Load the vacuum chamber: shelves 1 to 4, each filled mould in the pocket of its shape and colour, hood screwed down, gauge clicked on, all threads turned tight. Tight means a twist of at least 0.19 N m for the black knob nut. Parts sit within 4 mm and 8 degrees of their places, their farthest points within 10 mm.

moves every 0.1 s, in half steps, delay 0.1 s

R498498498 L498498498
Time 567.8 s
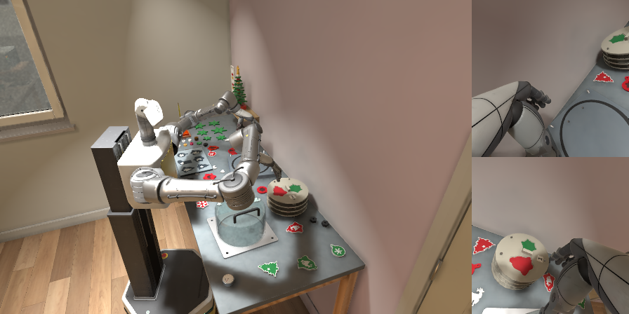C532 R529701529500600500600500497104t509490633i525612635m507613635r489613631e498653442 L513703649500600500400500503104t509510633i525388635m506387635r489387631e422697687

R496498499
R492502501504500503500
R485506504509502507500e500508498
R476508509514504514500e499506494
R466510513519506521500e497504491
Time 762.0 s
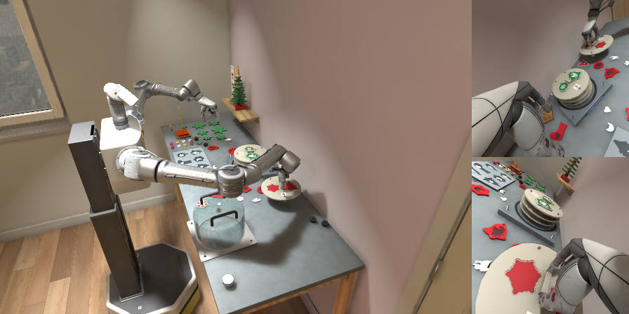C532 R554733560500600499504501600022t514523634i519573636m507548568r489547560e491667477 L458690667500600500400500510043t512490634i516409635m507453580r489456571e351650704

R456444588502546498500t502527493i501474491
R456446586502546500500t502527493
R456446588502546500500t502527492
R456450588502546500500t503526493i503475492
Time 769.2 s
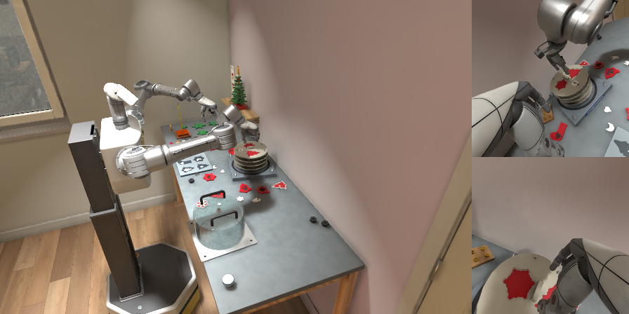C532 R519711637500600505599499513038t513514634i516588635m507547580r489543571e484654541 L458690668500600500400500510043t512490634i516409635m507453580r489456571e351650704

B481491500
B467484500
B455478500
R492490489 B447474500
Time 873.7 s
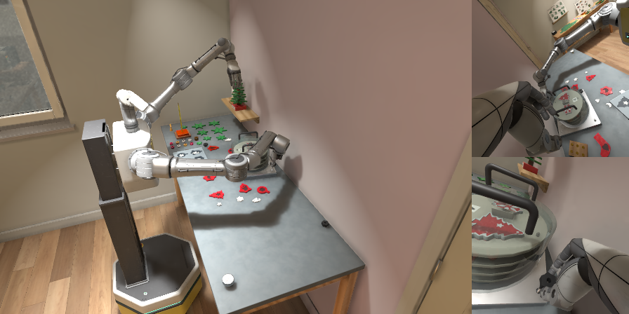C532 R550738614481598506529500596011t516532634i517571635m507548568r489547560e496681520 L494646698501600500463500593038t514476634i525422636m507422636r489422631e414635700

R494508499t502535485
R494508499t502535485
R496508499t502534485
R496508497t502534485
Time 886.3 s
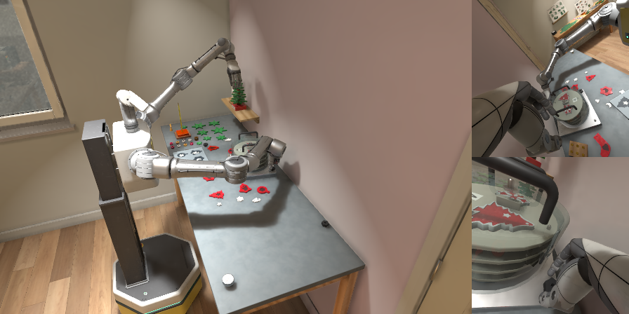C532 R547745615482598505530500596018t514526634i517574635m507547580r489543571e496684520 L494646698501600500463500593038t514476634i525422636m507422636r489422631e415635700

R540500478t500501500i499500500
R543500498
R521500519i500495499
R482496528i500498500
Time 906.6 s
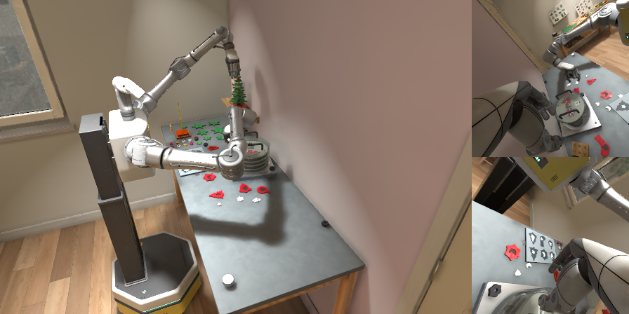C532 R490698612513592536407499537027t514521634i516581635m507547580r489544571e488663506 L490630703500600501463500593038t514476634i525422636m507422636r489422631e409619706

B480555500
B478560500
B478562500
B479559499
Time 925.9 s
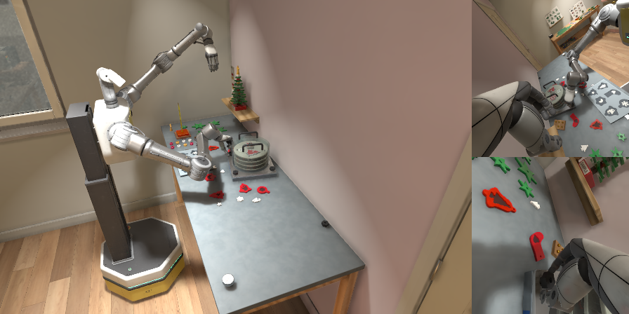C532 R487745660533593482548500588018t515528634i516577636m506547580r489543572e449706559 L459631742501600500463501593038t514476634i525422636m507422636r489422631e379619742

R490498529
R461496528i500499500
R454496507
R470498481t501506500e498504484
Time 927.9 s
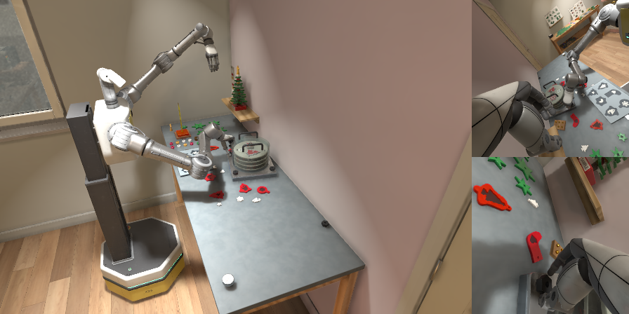C532 R487745663533593482548500588022t514522635i516574635m506547580r489543572e449706563 L459631741501600500463500593038t514476634i525422636m507422636r489422631e379619742

R507498467t501506499e502494472
R537498469t500501500e506484477
R542498488e506486499
R524498512e505492521
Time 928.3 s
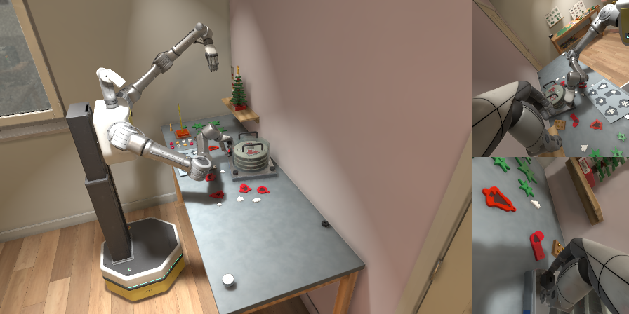C532 R487745660533593482548500588017t515528634i516577636m506547580r489543572e449706559 L459631741501600500463501593038t514476634i525422636m507422636r489422631e379619742

R490498529e501502533
R461498528e496510528
R454498507e493512507
R470498483t501507499e496506485
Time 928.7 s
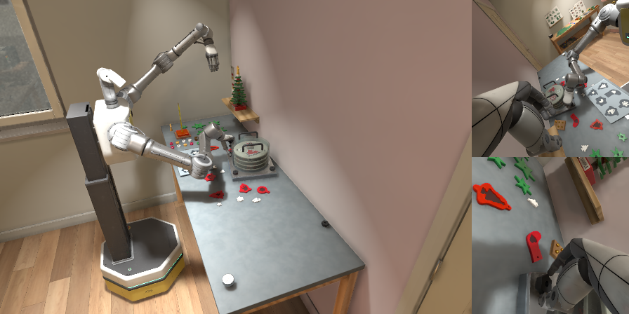C532 R487746663533593482548500588023t514521635i516574635m506547580r489543572e449706562 L459631741501600500463500593038t514476634i525422636m507422636r489422631e379619742

R507498467t501504499
R537500467t500501500
R545500487
R526498514
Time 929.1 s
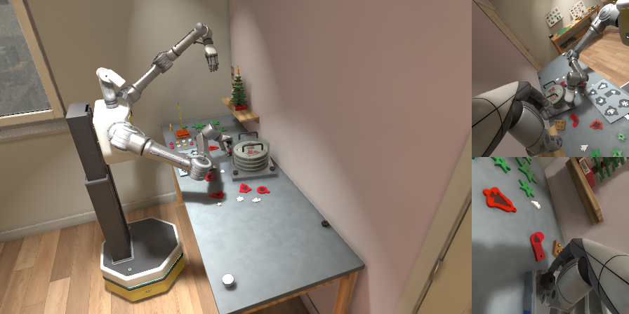C532 R487745660533593482548500588017t515528634i516577636m506547580r489543572e449706558 L458631742501600500463501593038t514476634i525422636m507422636r489422631e379619742

R489496531
R461496528t500498500i500502500
R469496507t500499499i500503500
R492496487500498498500
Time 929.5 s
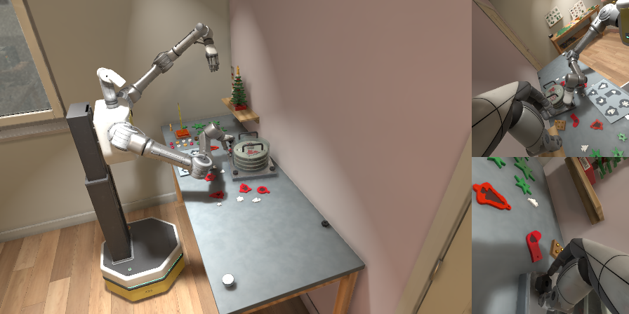C532 R488746663533593482548500588023t514521635i517575635m506547580r489543572e449706562 L459631741501600500463500593038t514476634i525422636m507422636r489422631e379619742

R507498481500488500500
R504500486502474500500
R501500492502468500500
R497500493500466500500
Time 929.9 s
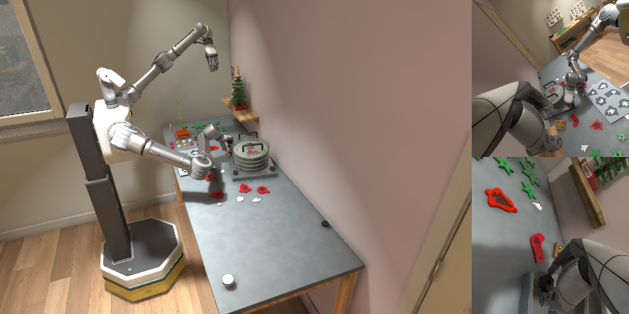C532 R487745662535593485540500592022t514524634i517577635m506547580r489543572e450705558 L459631741501600500463501593038t514476634i525422636m507422636r489422631e379619742

R497496495500466500500
R499496496500464500500
R499498496502466500500
R499498494502468500500
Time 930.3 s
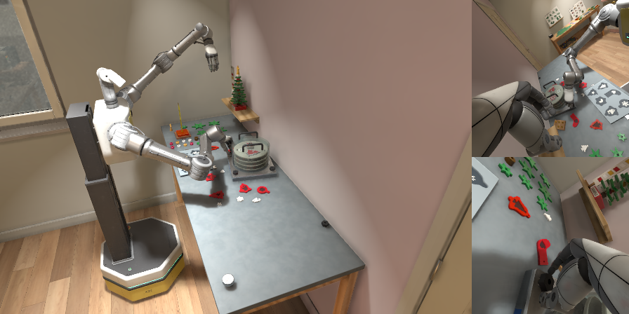C532 R487745661538592495514500599022t514524634i517577635m506547580r489543572e452700551 L459631741501600500463500593038t514476634i525422636m507422636r489422631e379619742

R499498496500480502500
R498498498500492502500
hold
hold
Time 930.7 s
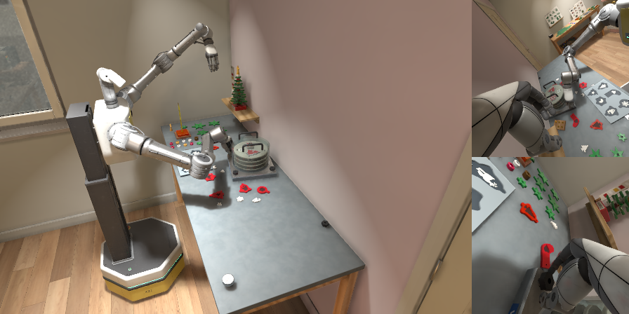C532 R487746661537593499502500600022t514524634i517577635m506547580r489543572e452697550 L459631741501600500463500593038t514476634i525422636m507422636r489422631e379619742

R498496498t500501501i499499500
R498496498t501504501i500495500
Rt501507500i500492500
Ri500490500
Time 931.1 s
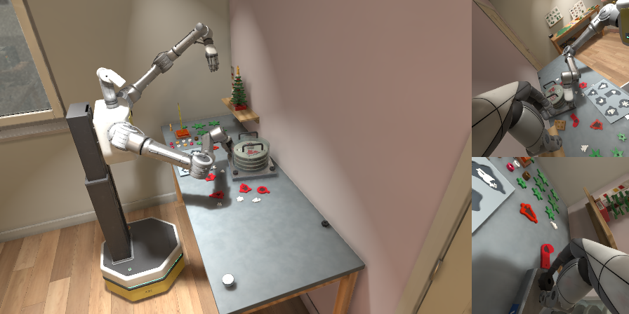C532 R487745661537593500502500600018t515526634i516575636m506547580r489543572e452697550 L459631741501600500463500593038t514476634i525422636m507422636r489422631e379619742

Rt500501500i500498500
Rt501517496i502483495m500500498r500501498
R498500498500506500500t504534487i506467486m501500497r500500497
R498498500500514500500t506545479i508457478m501500496r500500497
R496498499500518500500t505543479m500500497r500500497
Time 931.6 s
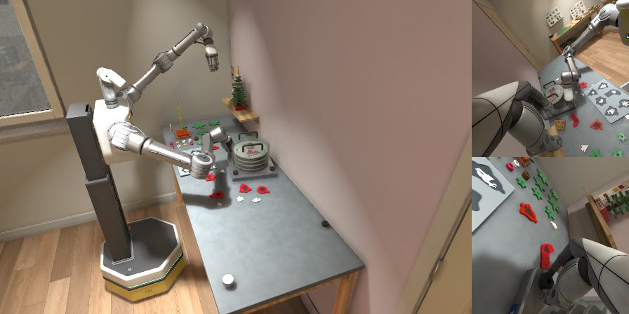C532 R487745661537593499503500600013t515530634i516572636m507547578r489544570e452697550 L459631741501600500463500593038t514476634i525422636m507422636r489422631e379619742

R492498501500518500500t505543480i509458478m500500497r500500497
R490496502500518500500t504541480m500500497r500500497e498510516
R487496504500518500500t504540481m500500497r500500497e497510518
R487496504500518500500t504539480m500500497r500501497e497512520
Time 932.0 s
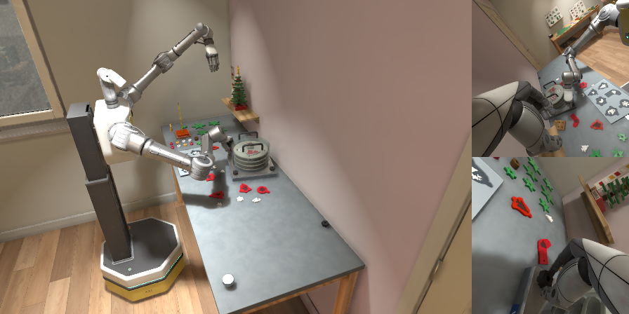C532 R488745660537593494516500599008t516534633i516570635m507547574r489543566e451700552 L459631741501600500463500593038t514476634i525422636m507422636r489422631e379619742

R489496506500518500500t504539480m500500497r500501497e497514522
R489496506500518500500t504540480m500500497r500501497e497514522
R487496506500518500500t504540481m500500497r500501498e497512522
R487496506500512500500t504540480m500501498
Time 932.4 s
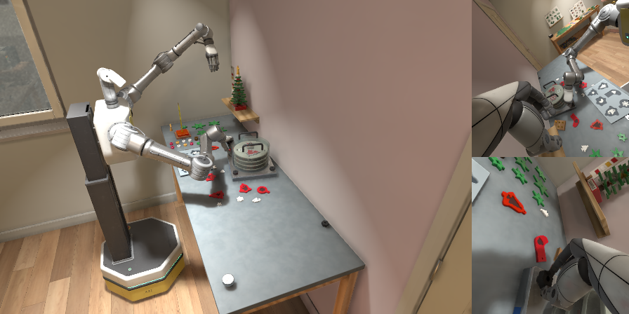C532 R488745660536593489529500596008t516534633i516569634m507547570r489545562e451703555 L459631741501600500463500593038t514476634i525422636m507422636r489422631e379619742

Rt504540480m500501498r500502499
Rt504540480m500502499
Rt504540480
R496496499500500500500t504540480
Rt504540480
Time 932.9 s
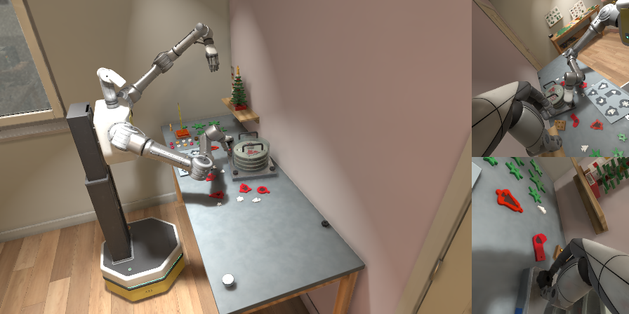C532 R488745660536593487533500595009t516534633i516569634m507549568r489547560e451703555 L459631741501600500463500593038t514476634i525422636m507422636r489422631e379619742

Rt503540481
Rt503539481
R498498498500500500500t503539481
Rt503539481
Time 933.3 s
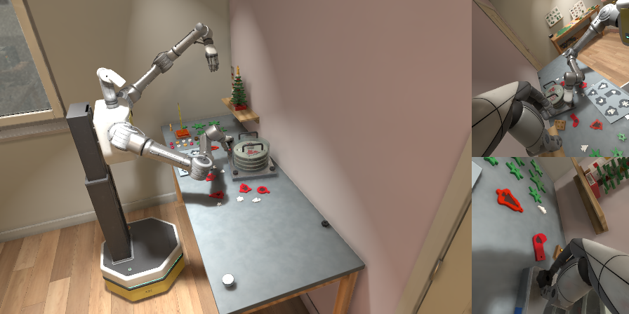C532 R488745660536592487532500595008t516534633i516569634m507549568r489547560e451703555 L459631741501600500463500593038t514476634i525422636m507422636r489422631e379619742

Rt503538481
Rt502536482i508459479
Rt502535483i508461480
R491496503t500518494i503480493
R485496508502502500500t500499500i499500500
R483496507i500501500
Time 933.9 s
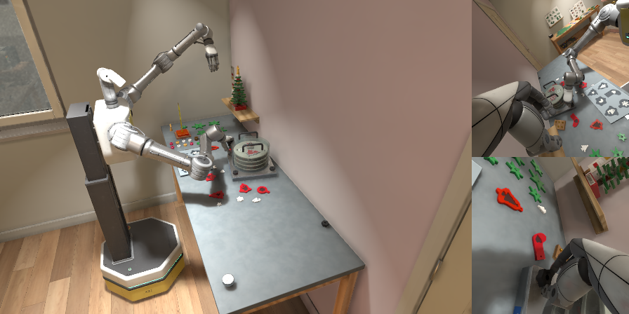C532 R489745660536592487532500595008t516535633i516569634m507549568r489547560e451703555 L459631741501600500463500593038t514476634i525422636m507422636r489422631e379619742

hold
R489496504500502502500t500503499i500500499
Rt500502499i500500499
Rt500498499i500504500m500500501r500499501
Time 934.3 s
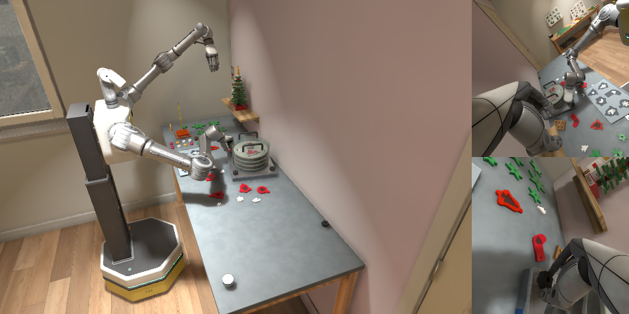C532 R488745660536593488533500594013t515531634i516572635m507549568r489547560e450703556 L459631741501600500463500593038t514476634i525422636m507422636r489422631e379619742

Rt499495499i500508501m500499506r500498505
Rt499495500i500509501m500498508r500499506
R496498499t499496500i500504501m499498508r500499506
Ri500499500m499499506r500499505
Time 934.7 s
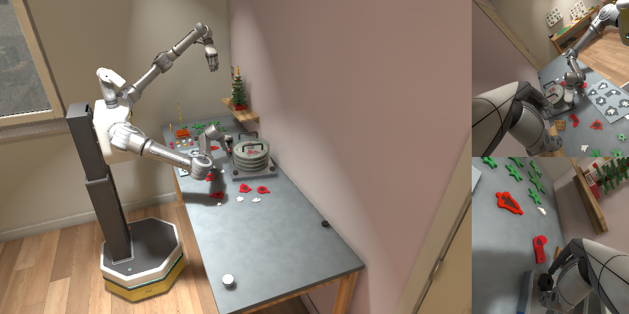C532 R487745661535593487533500594022t514525633i516579635m507548573r489545565e450703556 L459630741501600500463500593038t514476634i525422636m507422636r489422631e379619742

Rt500500501r500498504
Ri500497500m500500502r500499503
hold
Rt500501500m500501501
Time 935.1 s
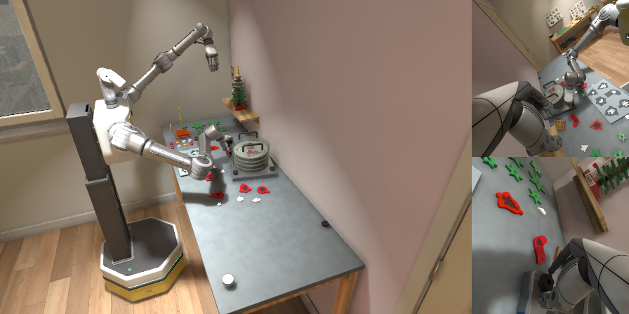C532 R487745661535593487534500594023t514523634i516578635m507546579r489543571e450703556 L459631741501600500463500593038t514476634i525422636m507422636r489422631e379619742

hold
R500500498500506500500
R500498498500514500500m500500501
R498498500500520500500
R498498502500522498500t500501500
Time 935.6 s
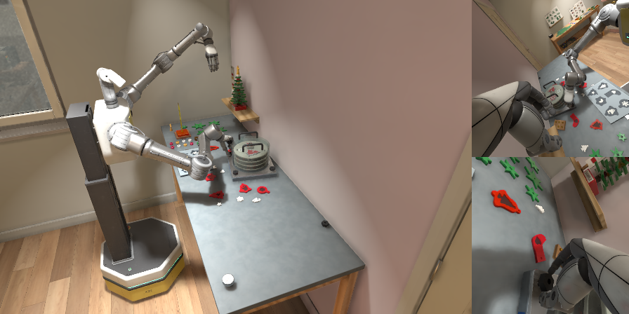C532 R487745661534593485539500592022t514524634i516578635m507547580r489543571e450704557 L459631741501600500463500593038t514476634i525422636m507422636r489422631e379619742

R491498505500518498500t501503500i500496500
R480498509t501510498i501490498m500500499r500500499
R477498503t500502500i500499500m500501500r500500501
R483498491500500500500t500504499i500496499r500500501
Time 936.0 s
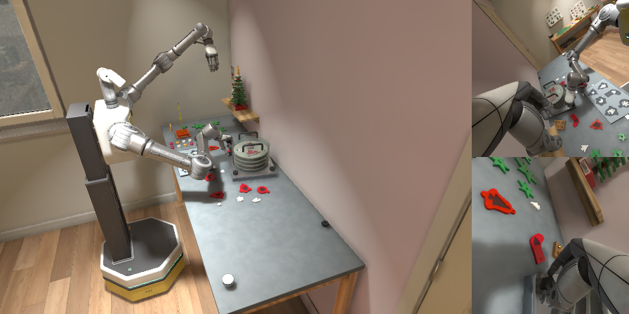C532 R484745663533593482548500588013t515530634i517572635m507547579r489543571e449707561 L459631741501600500463500593038t514476634i525422636m507422636r489422631e379619742

R503498478t500507499i500494499m500500497r500500497
R531498470t500498500i500501500m500500501r501500500
R545498481t499496501m500500501r500500501
R547498497i498501501m500500502
